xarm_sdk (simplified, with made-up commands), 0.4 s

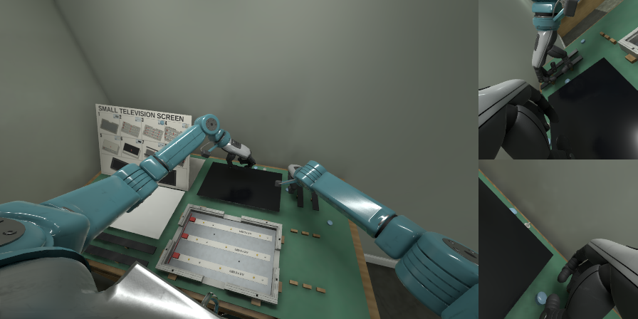R 603 38 40, 5 2 -100, 95 29 5, 11, tips 18 28 107, 17 66 108, 7 43 74. L 555 231 95, 2 -5 -100, -42 91 -5, 11, tips 18 -28 106, 18 -66 108, 6 -43 74. Base. Head 25 44. Camera 126 36 597, 65 31 -69, 43 -90 0
right.set_servo_cartesian([603.3, 37.9, 40.0, 177.1, 0.0, 107.1])
right.set_gripper_position(100)
right.move_thumb(17.7, 28.3, 106.7)
right.move_index(17.3, 66.1, 108.1)
right.move_middle(6.6, 43.1, 74.0)
left.set_servo_cartesian([555.4, 231.3, 95.1, -176.9, -0.2, -155.3])
left.set_gripper_position(101)
left.move_thumb(17.5, -28.1, 106.1)
left.move_index(17.6, -65.6, 107.6)
left.move_middle(6.2, -43.4, 74.2)
base.move(0.0, 0.0, 0.0)
head.move(25.5, 43.7)

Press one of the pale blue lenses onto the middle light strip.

right.set_servo_cartesian([602.1, 38.3, 39.4, 176.9, 0.0, 107.1])
right.set_gripper_position(104)
right.move_index(17.2, 65.9, 108.1)
right.move_middle(6.6, 43.1, 74.1)
left.set_servo_cartesian([555.3, 231.2, 95.2, -176.8, -0.2, -155.3])
left.set_gripper_position(100)
left.move_thumb(17.5, -28.0, 106.2)
left.move_index(17.2, -65.1, 107.7)
left.move_middle(6.2, -43.5, 74.3)
base.move(-0.2, -0.1, 0.0)
